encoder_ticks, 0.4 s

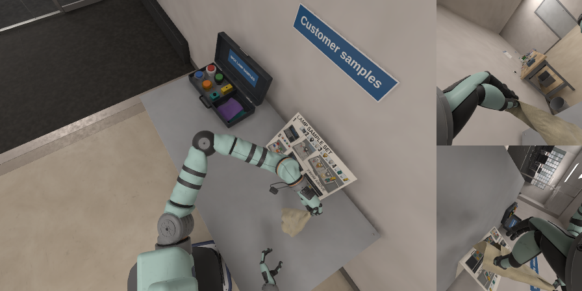R joints 61 46 -77 119 17 -22 -14, 417 58 165, 78 49 -40, -53 85 1, 49, tips 12 9 105, 18 70 105, 3 70 105. L joints 118 83 -111 98 -12 33 102, 543 189 407, 28 -44 -85, -46 72 -52, 0, tips 12 -32 105, 19 -39 105, 7 -41 106. Torso joints 294. Base. Camera 200 131 1207, 6 43 -90, 98 -17 -2
2743,2566,1169,3408,2246,1801,1884,49,12,9,105,18,70,105,3,70,105,3390,2987,783,3162,1912,2425,3207,0,12,-32,105,19,-39,105,7,-41,106,294,0,0,2048

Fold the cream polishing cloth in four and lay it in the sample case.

2772,2593,1135,3386,2200,1961,1815,47,13,11,105,18,68,105,4,70,105,3367,2995,810,3154,1906,2504,3144,0,15,-56,96,15,-26,98,4,-33,101,294,0,0,2048
